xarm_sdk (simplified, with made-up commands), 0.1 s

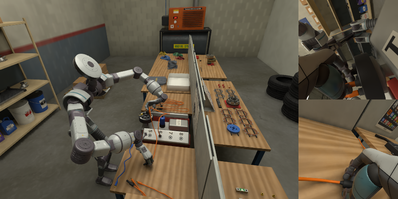R 663 -328 21, 6 -1 -100, 71 -70 5, 21, tips 21 35 153, 34 77 155, 9 76 155. L 582 204 164, -4 -98 -17, 98 -1 -18, 4, tips 18 -47 152, 37 -69 155, 8 -73 157. Base. Camera 875 -1159 1148, -18 84 -52, 98 18 -4
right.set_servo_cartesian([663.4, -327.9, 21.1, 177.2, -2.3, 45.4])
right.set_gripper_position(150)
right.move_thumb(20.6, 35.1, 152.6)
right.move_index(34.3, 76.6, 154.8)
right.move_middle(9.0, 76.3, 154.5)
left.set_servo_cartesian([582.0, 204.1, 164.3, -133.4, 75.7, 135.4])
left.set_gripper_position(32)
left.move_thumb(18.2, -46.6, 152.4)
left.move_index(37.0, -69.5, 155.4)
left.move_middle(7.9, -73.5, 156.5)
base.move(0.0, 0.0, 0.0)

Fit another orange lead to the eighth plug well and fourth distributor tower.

right.set_servo_cartesian([664.0, -327.9, 19.8, 177.2, -2.2, 45.5])
right.set_gripper_position(287)
right.move_thumb(21.6, 24.1, 153.6)
right.move_index(34.2, 85.2, 154.5)
right.move_middle(9.0, 87.4, 154.5)
left.set_servo_cartesian([583.3, 204.6, 162.4, -134.4, 75.9, 134.7])
left.set_gripper_position(0)
left.move_thumb(28.8, -93.4, 126.2)
left.move_index(27.7, -43.3, 142.3)
left.move_middle(6.8, -44.2, 140.0)
base.move(0.0, -0.1, 0.0)
